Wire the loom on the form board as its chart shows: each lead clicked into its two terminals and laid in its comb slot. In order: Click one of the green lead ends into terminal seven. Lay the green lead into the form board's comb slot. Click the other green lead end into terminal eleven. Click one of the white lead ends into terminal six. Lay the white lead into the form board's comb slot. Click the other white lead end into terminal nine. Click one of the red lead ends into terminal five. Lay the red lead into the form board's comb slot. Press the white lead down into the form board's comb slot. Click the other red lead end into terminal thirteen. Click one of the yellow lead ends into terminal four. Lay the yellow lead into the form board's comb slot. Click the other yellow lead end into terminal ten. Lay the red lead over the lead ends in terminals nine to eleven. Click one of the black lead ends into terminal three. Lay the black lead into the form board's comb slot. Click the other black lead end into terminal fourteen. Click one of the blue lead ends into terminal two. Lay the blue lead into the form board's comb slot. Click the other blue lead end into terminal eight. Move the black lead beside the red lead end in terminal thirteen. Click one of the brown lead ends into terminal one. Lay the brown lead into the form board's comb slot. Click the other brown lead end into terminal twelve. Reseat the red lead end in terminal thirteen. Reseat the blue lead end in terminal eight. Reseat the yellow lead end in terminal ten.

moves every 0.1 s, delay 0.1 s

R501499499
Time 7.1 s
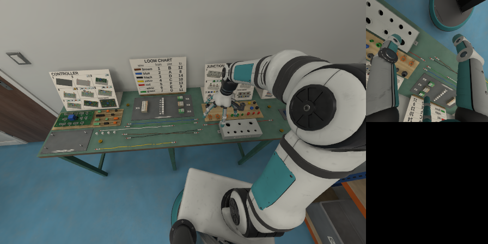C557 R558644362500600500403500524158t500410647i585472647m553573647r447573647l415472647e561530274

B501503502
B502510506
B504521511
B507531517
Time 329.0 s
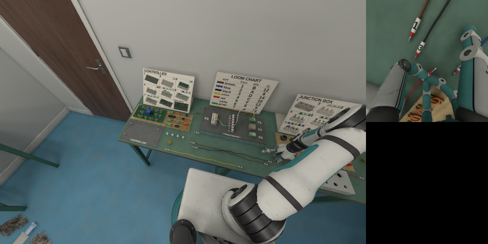C557 R667721325501600499559500581004t500489632i599468640m505506632r492509633l401468640e623571294

R471492509500494501500i495502503
R468494510500496501500l501500500
R462496511i497501501l497499498
R454497513
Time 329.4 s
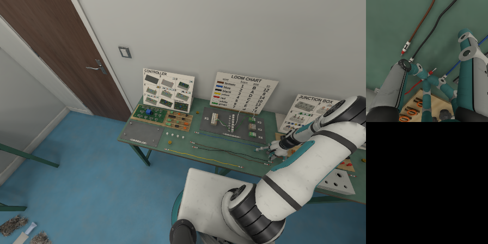C557 R654718330500600499553501585004t500489632i594470643m505506632r492509633l402468642e616566297

R448498514
R446499514
R445500514
R445499514
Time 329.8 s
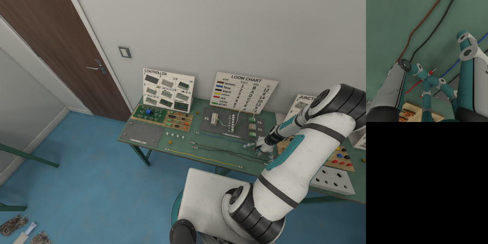C557 R630718336500600499553500585004t500489632i593470643m505506632r492509633l398467639e605562304

R445499514
R445499514
R446499515501499501500
R446499514
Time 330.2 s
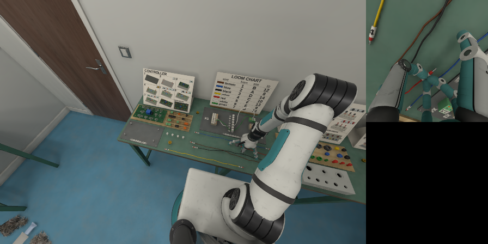C557 R609718342500600499553500585004t500489632i593470643m505506633r493509633l398467639e591560310

R447500513
R453500512
R460501510
R468502508
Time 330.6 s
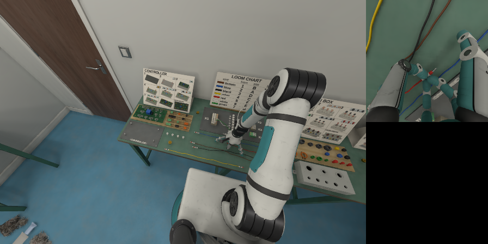C557 R587718348500600500553500585004t500489632i593470643m505506633r493509633l398467639e578560315

R474503506
R477504505
R477505505
R477505506
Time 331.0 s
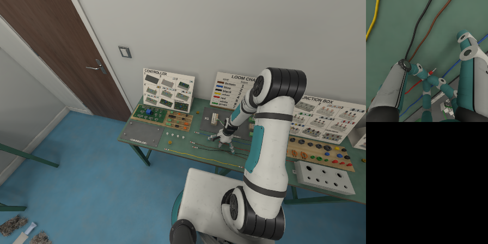C557 R574720351500600500553500585004t500489632i593470643m505506633r493509633l398467639e571561317

R479505505
R484505503
R491505502
R496506500
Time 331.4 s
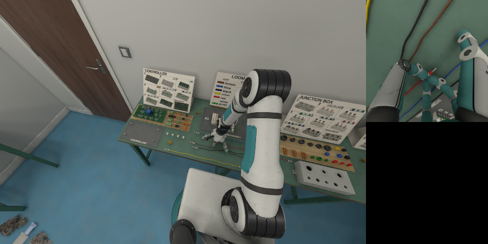C557 R568723353500600500553500585004t500489632i593470643m505506633r493509633l398467639e566564320

R499505499
R501504498
hold
hold
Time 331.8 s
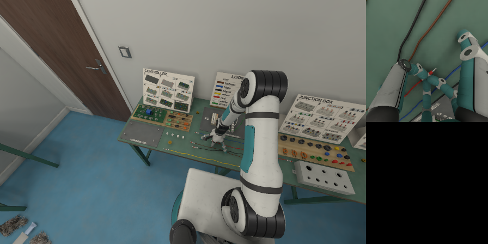C557 R567724353498600500553501585004t500489632i593469642m505506633r493509633l398466638e566565320

Ri499501501m498498498r502498498
Rt500501499i500500501m499499499r501499499
Rt500499500i501500500m500501500r500501500
Ri500500499
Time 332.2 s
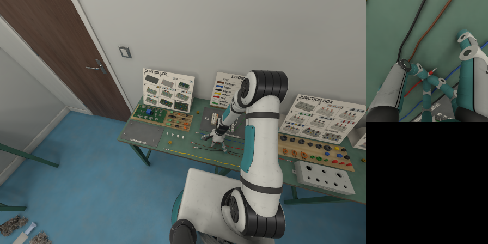C557 R567724353498600500553501585005t500489632i593469643m505506633r492510633l398466638e566565320

Rt500499500i501500499m501501500r499501500
R500502498t500499500i500500499m501501500
Rt500498500i500500501m501502500r499501500
R500502498500500498500t500495500i504499499m503505500r498504500l498500499
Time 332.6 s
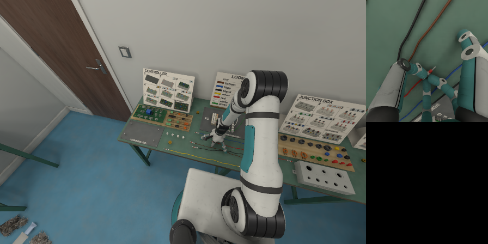C557 R567724353498600500553501585009t500487632i593469642m507508633r491511633l397466638e566565320

Rt500496500i512496493m504506500r499503499
Ri513496492l491497492
Ri518495487l492497493
Rl492497493
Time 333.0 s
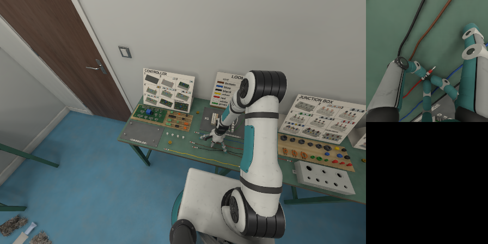C557 R567725353499600500553501585017t500483632i607465634m510513633r490514632l393465635e566565320

Ri506498495
R502498499500495500500l496499496
R501498499500487500500
R501498499500482500500l498499498
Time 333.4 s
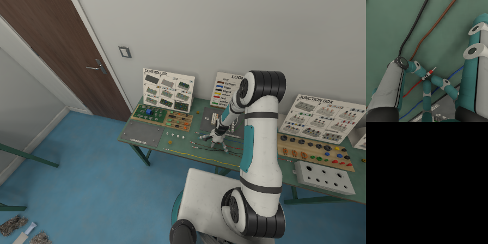C557 R567724353500600500545500589018t500483632i613463629m510514633r490514632l390464632e566565320

R501499499500481500500l496499496
R501501499500487500500l496499496
R500503499l498500498
R500502499l498499498
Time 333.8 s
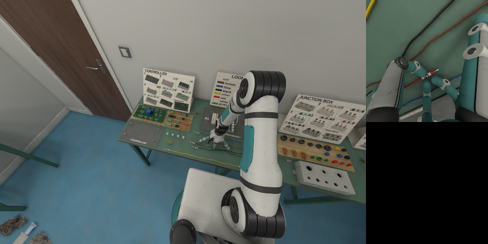C557 R567725353500600499527501596018t500483632i613463629m510514633r490514632l389464631e566566321

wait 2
Rl499500499
hold
R502500499
R503500498m500501500
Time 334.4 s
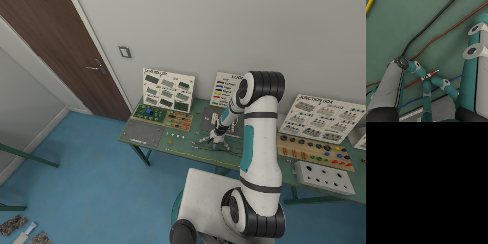C557 R567725353500600500528500596018t500483632i613463629m510513632r490514632l388464631e566566321

R502500498m499501500l498499498
hold
hold
Rl500500499
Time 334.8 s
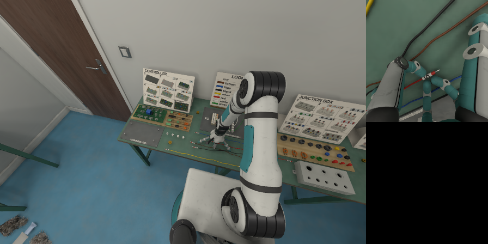C557 R567725353500600500528500596018t500483632i613463629m510514632r490514632l387463629e566566321

Rt500502501m499499501r501498501
R500500499t500504500m497497500r502496500
Rt500505500m497496500
R500500499t500505500m497496500r503496500
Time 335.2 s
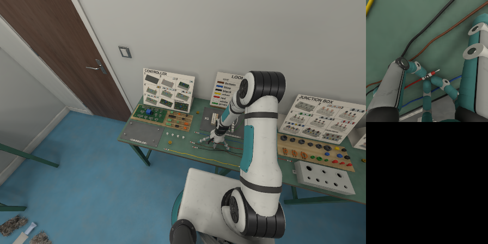C557 R567725353500600500528500596013t500486632i613463629m509512632r491512632l391465633e566566321

R500500499t500505500m497496500r503496500
Rt500505500m497496500r503496500
Rt500499500m497496500r503496500
Rt500501499m499499499r502499499
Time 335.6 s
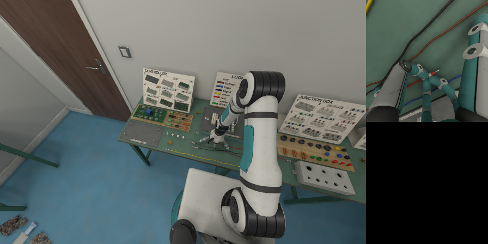C557 R567725353500600500528500596005t500491633i613463629m506509633r493508633l391465633e566566321

Rt500504497i497501503m498497497r503498497l498500499
R500500498i494502506l502501501
R500496498i493503506r503498497l504501503
R500493498i493502506l506502505
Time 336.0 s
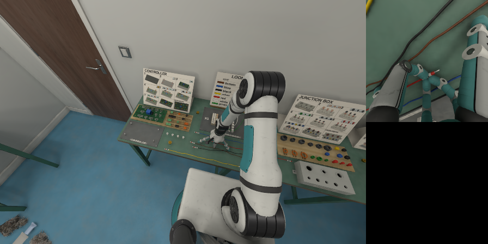C557 R567725353500600499528501596004t500491632i609464633m507509633r493508633l393465634e566565321

R499490499i494502505l506502505
R497489500i495502504l506502504
R491487501i498501502l502501501
R485485503500501500500l502500501
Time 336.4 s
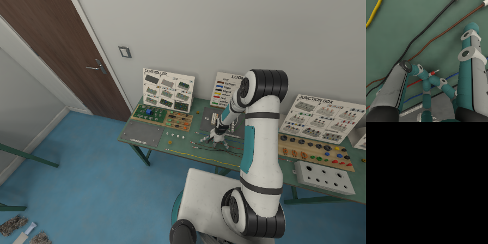C557 R566721353500600500528500596004t500491632i602467638m507509633r493508633l400468639e564562318

R481484505500506500500l504501502
R481484508500514500500
R482486510499523499500l504501502
R484488513498530499500l504501502
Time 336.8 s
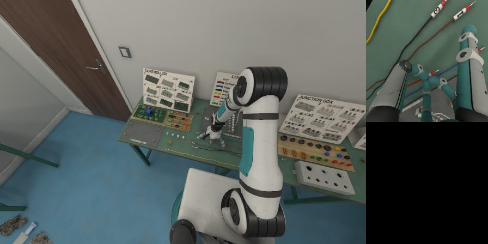C557 R558715356500600499541500591004t500491632i601467639m507509633r493508633l403468641e559558316

R487490515498532499500
R492491516498533499500
R499493518498533500500
R505495520499533500500
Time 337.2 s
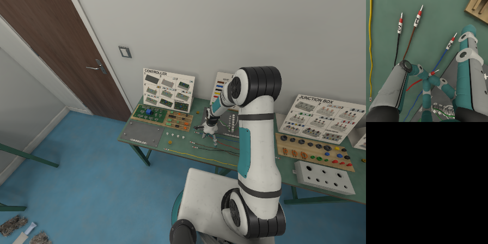C557 R553710364501600495583502556004t500491632i601467639m507509633r493508633l406469643e557559316

R510497521499532500500
R512499521498532500500
R513502520498532500500
R513506517498533500500
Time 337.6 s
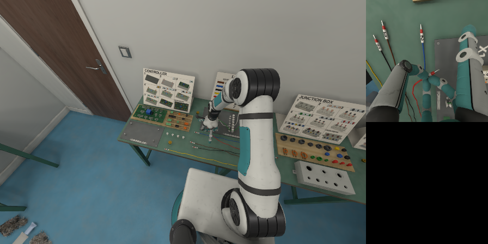C557 R557711373498600492599503511004t500491632i601467639m507509633r493508633l406469643e560564320

R513510515499533501500
R513514513499530501500
R510516510499522501500
R507515506500514500500
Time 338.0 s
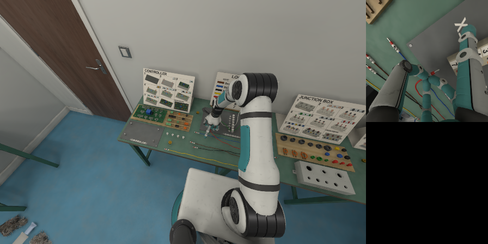C557 R561716379494599492596503471004t500491632i601467639m507509633r493508633l406469643e564572324

R504508502501507500500
hold
hold
R500499498
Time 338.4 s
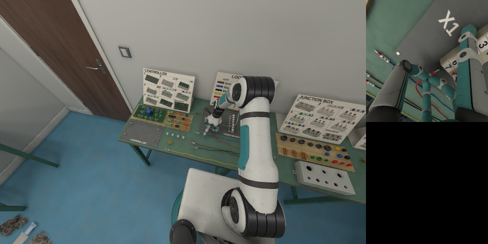C557 R563719380493599492593504463004t500491632i601467639m507509633r493508633l407469643e565573325

R501499500500500500500i502499498l498500499
R503499503i504499497l495499498
R504499506i505498496l494498497
R504499506l495498497
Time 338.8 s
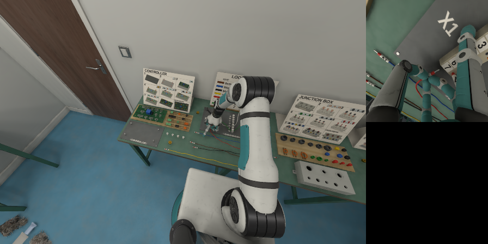C557 R563719381493599492593504463004t500491632i601467639m507509633r493508633l403469641e565574326

R502499504i505498496l496499497
R502498502500500499500
R501496502499500496500
R499495503496500490500
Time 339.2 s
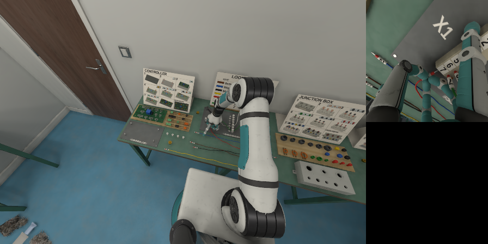C557 R564719383494599492593502463004t500491632i606465635m506509633r493508633l398467638e565575326

R497494505493499484500
R496494507493499481500t500504497i499500500m497496496r503496497l501500501
R496494507494499480500t500505497i499501501m497495496r504496497l503501502
R495495507495499479500t500505496i498501501m498494495l504501503
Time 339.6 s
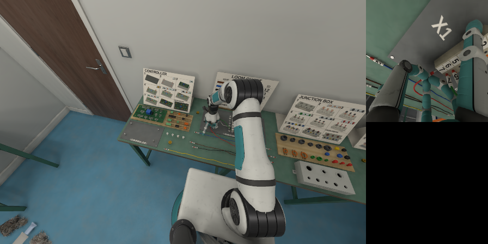C557 R563717385520596481590474465004t500491632i604466637m505511634r493507632l399467639e556580328

R496496507496498481500t500506495i499500500m498493494r505496496l504501502
R497497506499498489500t500507494i499500500m497492494l504501502
R499496505501499495500
R502495504502499498500t500508493i502500499m496494495r506495495l504501502
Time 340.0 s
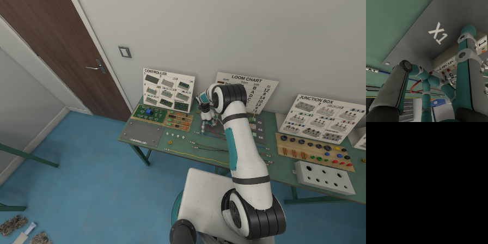C557 R562716387537591479585458467003t500491633i599468640m505507632r493507632l404469641e550585329

R502495504503499499500i502500499l505502503
R503496504503499499500
R502497504l504501502
R502498504501500500500
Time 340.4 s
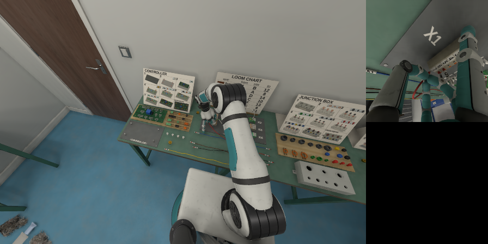C557 R563714389539591483584457466001t500492633i600468640m505505631r492508632l408470644e550585329

R502499503501500500500
R502499501
hold
hold
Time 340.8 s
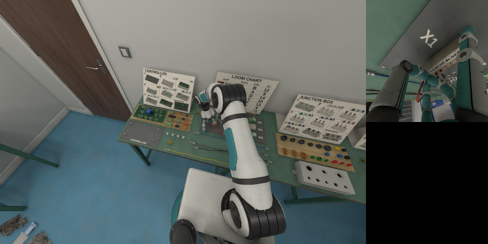C557 R563714390539591483584458466001t500492632i601468640m505504630r493509633l410470644e550585329

Ri499500500l501501501
hold
hold
Ri496501502
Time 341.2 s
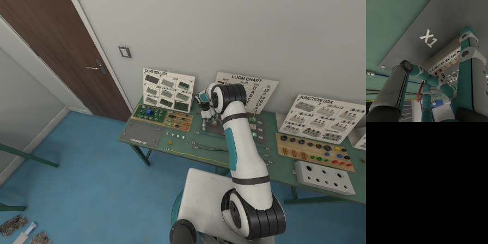C557 R563714390539591483584458466001t500492632i599468640m505504630r493509633l410471645e550585329

Ri494502503r506493494
hold
R500498498t500508493i494502503r507492493
R499497495i495502503m496497496
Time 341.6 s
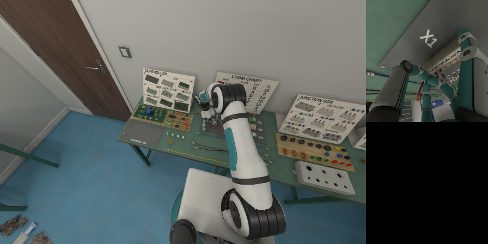C557 R563714390539591483584458466001t500493632i594470643m505504630r493509633l411471645e550585329

R499493493i496501502
R498487494500499501500
R498482497499496505500
R500479499497489514500
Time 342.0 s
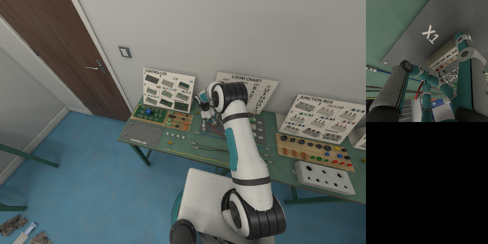C557 R562710389538591484585459467000t500493632i589471645m505504630r493509633l411471645e550579327

R503481502495482522500
R506487509493479524500
R507493516491479524500
R508498519488480523500
